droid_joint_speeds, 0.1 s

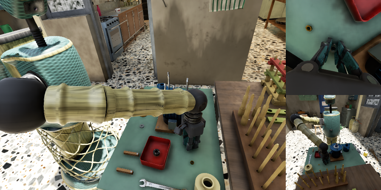R joints 113 21 54 87 -65 -66 13, 823 -44 19, 0 0 -100, -65 76 0, 19. Torso joints 449. Camera 891 -493 597, -42 71 -57, 89 43 -13

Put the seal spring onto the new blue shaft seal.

[0.18, 0.03, 0.10, -0.04, 0.14, -0.23, -0.07, 0.90, -0.005]
